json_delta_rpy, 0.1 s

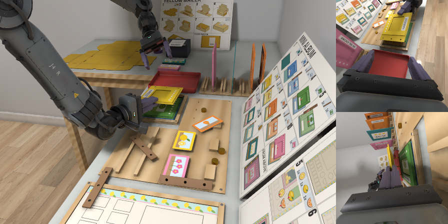R 198 -185 66, 90 42 -11, -8 -9 -99, 5. L 324 57 107, -14 -82 -55, -82 41 -40, 94. Base. Camera -50 -876 463, 34 79 -52, 90 -43 -5

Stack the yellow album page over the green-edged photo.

{"right": {"position": {"x": -0.1, "y": -0.2, "z": -1.2}, "grip": 0.00}}
